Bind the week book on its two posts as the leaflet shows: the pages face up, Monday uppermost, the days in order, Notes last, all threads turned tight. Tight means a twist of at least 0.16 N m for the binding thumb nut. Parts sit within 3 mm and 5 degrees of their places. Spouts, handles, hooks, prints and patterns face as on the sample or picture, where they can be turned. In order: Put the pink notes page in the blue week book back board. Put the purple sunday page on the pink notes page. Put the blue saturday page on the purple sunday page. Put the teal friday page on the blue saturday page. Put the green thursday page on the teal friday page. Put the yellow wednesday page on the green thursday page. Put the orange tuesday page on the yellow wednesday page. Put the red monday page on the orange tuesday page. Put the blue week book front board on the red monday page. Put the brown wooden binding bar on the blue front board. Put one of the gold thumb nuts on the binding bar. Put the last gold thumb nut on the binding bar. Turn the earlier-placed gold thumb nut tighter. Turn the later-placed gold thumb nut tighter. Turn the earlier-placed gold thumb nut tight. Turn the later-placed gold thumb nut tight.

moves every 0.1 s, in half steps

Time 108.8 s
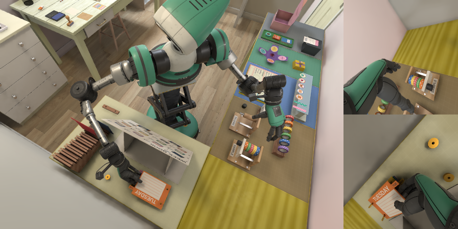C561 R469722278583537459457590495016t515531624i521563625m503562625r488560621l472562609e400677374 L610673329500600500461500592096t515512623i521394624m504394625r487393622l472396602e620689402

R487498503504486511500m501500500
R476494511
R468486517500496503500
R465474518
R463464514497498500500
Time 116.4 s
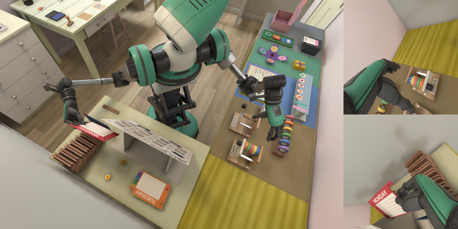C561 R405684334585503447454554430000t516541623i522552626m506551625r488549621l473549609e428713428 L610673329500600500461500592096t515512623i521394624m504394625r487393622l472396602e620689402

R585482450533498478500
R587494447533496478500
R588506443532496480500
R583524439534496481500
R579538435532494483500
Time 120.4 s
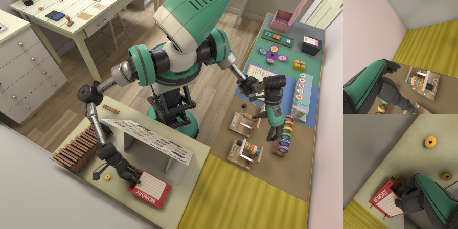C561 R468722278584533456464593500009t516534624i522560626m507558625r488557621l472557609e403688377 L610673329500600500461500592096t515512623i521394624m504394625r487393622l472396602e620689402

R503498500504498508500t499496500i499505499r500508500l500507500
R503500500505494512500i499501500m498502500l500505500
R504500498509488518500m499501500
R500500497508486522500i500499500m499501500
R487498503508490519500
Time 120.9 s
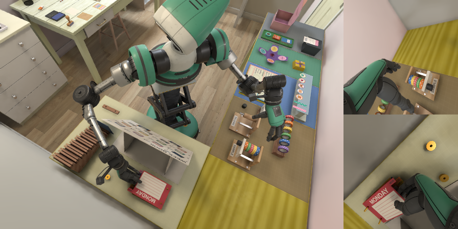C561 R468723278581547465451587502015t515532624i521562626m504562625r488562621l472564609e403681370 L610673329500600500461500592096t515512623i521394624m504394625r487393622l472396602e620689402

R477496509505494512500
R472486516503496505500
R469478519
R464468519497496497500
R455464520492494494500
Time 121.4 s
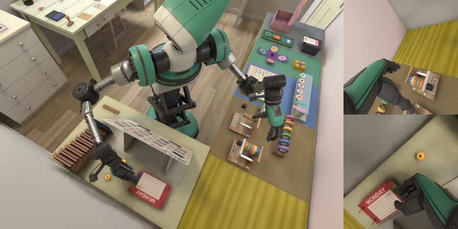C561 R460718282581549468449586501015t515532624i521562626m504562625r488562621l472564609e401681374 L610673329500600500461500592096t515512623i521394624m504394625r487393622l472396602e620689402

R435466532483490486500
R413472543476488483500
R400472553471488482500
R401468558468488482500
R408464562467490486500e526544586
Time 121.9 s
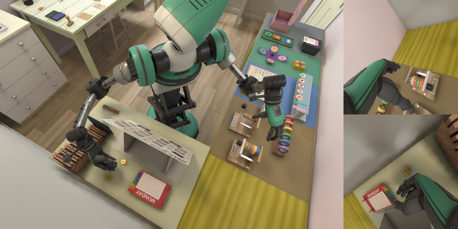C561 R440710293589531468462590479015t515532624i521562626m504562625r488562621l472564609e405698396 L610673329500600500461500592096t515512623i521394624m504394625r487393622l472396602e620689402

R414458564466492491500
R419454568465496495500
R420458572464498496500
R421466575463500498500
R421474578460500501500
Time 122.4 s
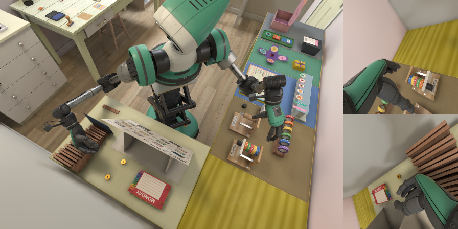C561 R417699313592515463466579449015t515532624i521562626m504562625r488562621l472564609e413706413 L610673329500600500461500592096t515512623i521394624m504394625r487393622l472396602e620689402

R420486579461500504500
R419496581461500504500
R420504579461502507500
R423512579462504508500
R427518577463506511500
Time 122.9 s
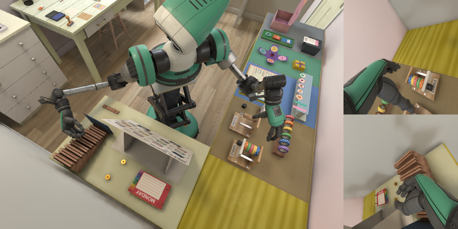C561 R396699333590507457461555426015t515532624i521562626m504562625r488562621l472564609e424712422 L610673329500600500461500592096t515512623i521394624m504394625r487393622l472396602e620689402

R429522577461508512500
R438528579463508514500
R445536579465510515500
R457546581465510518500
R466552583465508518500
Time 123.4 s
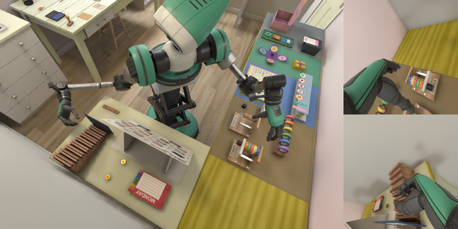C561 R382708353585503448448523417015t515532624i521562626m504562625r488562621l472564609e431716424 L610673329500600500461500592096t515512623i521394624m504394625r487393622l472396602e620689402

R478554583466508516500
R489552576469508516500
R504542555477506512500
R512530530485502509500
R511514512493500505500
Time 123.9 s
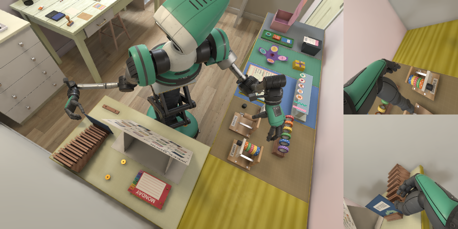C561 R381719367582500443443499418015t515532624i521562626m504562625r488562621l472564609e437719424 L610673329500600500461500592096t515512623i521394624m504394625r487393622l472396602e620689402

hold
hold
hold
R512500495
R524500486
R532500483501500498500
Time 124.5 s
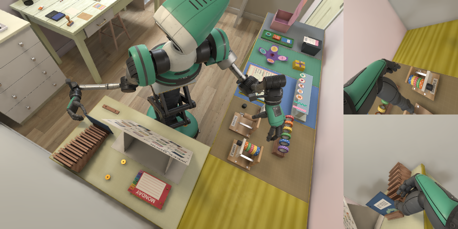C561 R384719366582500443443499418015t515532624i521562626m504562625r488562621l472564609e440721424 L610673329500600500461500592096t515512623i521394624m504394625r487393622l472396602e620689402

R535498482
R535500482
R531500484
R518500491
hold
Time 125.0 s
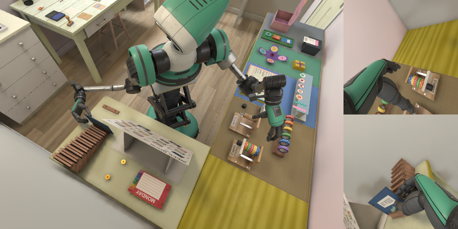C561 R391719362582500443443500418015t515532624i521562626m504562625r488562621l472564609e447723424 L610673329500600500461500592096t515512623i521394624m504394625r487393622l472396602e620689402

hold
Rt500502500i500497500m500498500r500498500l500498500
Rt500505500i500494500m500495500r500496500l500495500
Rr500496500
Rt500504500i500494500m500495500r500496500l501495500
Rt500504500i500494500m500495500r500496500l501495500
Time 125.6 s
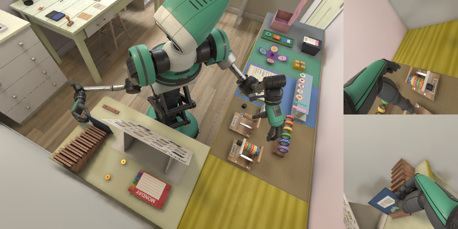C561 R391719362582500443443500418004t515537624i521555626m504556625r488557621l472558609e447723424 L610673329500600500461500592096t515512623i521394624m504394625r487393622l472396602e620689402

Rt500504500i500494500m500495500r500496500l500495500
Rt500504500m500495500r500495500l500496500
Rt500508498i499494498m500499499r500493500l500494500
Rt502524490i499486494m500495497
Rt505537479i498479489m501492494r501495498
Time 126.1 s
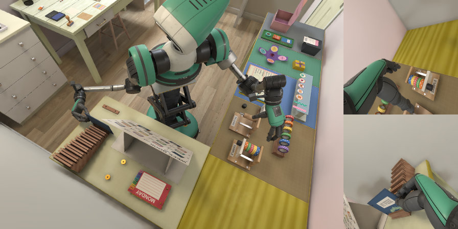C561 R391719362582500443443500418000t515539624i522552626m504553625r487552623l472550609e447723424 L610673329500600500461500592096t515512623i521394624m504394625r487393622l472396602e620689402

Rt506540475i498478487m501490494r501493496
R502498501496500502500t506540476i496475487m501489494r501492496l500499500
R503498503493500502500t505538477r501493496
Rr502493497
R502500501499500502500m500489495r502493497
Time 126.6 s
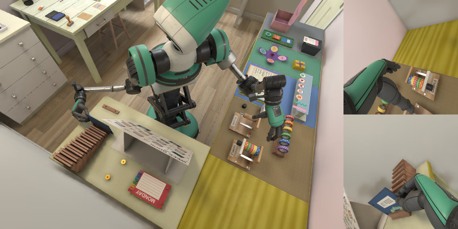C561 R392719362582499443443496418000t516541624i522552626m505552624r487552622l472549609e448723423 L610673329500600500461500592096t515512623i521394624m504394625r487393622l472396602e620689402

hold
hold
R489492507
R478484511
R474472513
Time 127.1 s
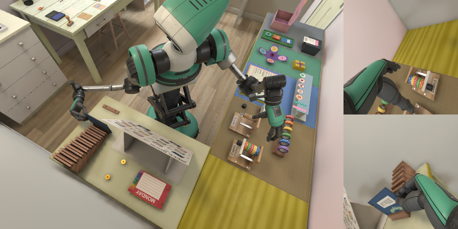C561 R389717363582500443443496418000t515541624i522552626m503552625r488551622l472549609e446723424 L610673329500600500461500592096t515512623i521394624m504394625r487393622l472396602e620689402

R481462510
R491452505
R498444496503500497500
R510436472506500492500
R519428448511500486500i497473486m502491495r500496498
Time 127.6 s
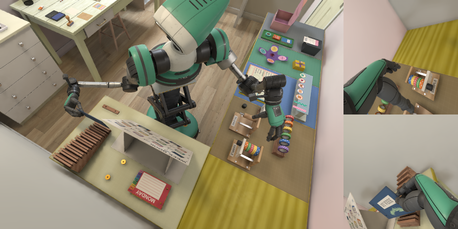C561 R388704361582499443443501418000t516541624i522553626m503551625r488549621l472549609e442721425 L610673329500600500461500592096t515512623i521394624m504394625r487393622l472396602e620689402

R530430429518498481500
R540434419522498479500
R551442415523496478500
R560446417525494476500
R571454423527492476500
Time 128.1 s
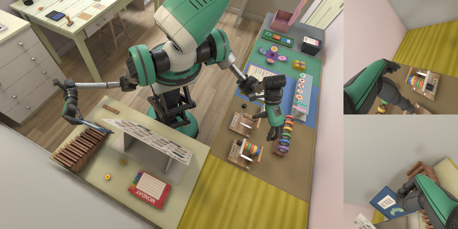C561 R400688340584495446449528418000t516541624i521553626m505551625r487549621l472549609e439720425 L610673329500600500461500592096t515512623i521394624m504394625r487393622l472396602e620689402

R580462428529492477500
R587472432529492480500e481494495
R590480434529490480500
R590492434532490483500
R587504434535490485500
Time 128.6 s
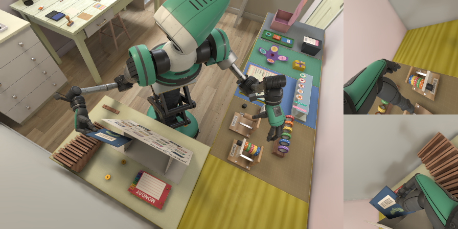C561 R423682323588495452463557426000t516541624i521553626m505551625r487549621l472549609e433717424 L610673329500600500461500592096t515512623i521394624m504394625r487393622l472396602e620689402

R582518435537492486500
R574530434537492489500
R564540431539492490500
R554548428539494490500
R541556425539496490500
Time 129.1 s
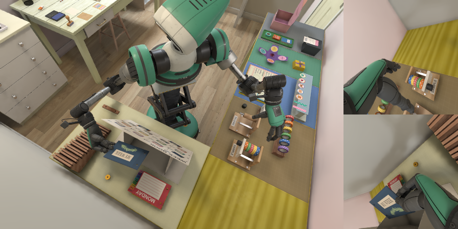C561 R440690307590500457474579445000t516541624i521553626m505551625r487549621l472549609e420712415 L610673329500600500461500592096t515512623i521394624m504394625r487393622l472396602e620689402

R533562421539496493500
R533564421541498495500
R541564422539502496500t503538477i497472485
R555558426538506500500
R570548433539510503500
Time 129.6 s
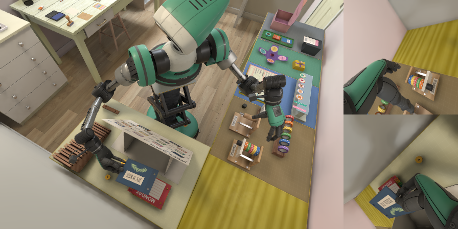C561 R453708286591512460478595478000t516541624i522553626m505551625r487549621l472549609e410705395 L610673329500600500461500592096t515512623i521394624m504394625r487393622l472396602e620689402

R580538444535512508500
R578534455529512508500
R558530470521508506500
R535526482513506503500
R514516493
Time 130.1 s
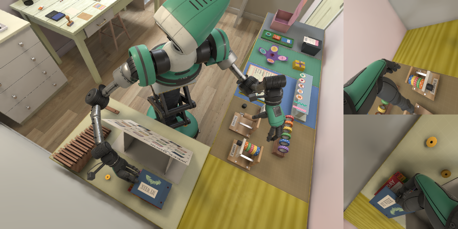C561 R468716277587524457472596499000t516541624i522553626m505551625r487549621l472549609e408697379 L610673329500600500461500592096t515512623i521394624m504394625r487393622l472396602e620689402

hold
hold
R500498500
R500500500
R499506502496500502500
R497512503
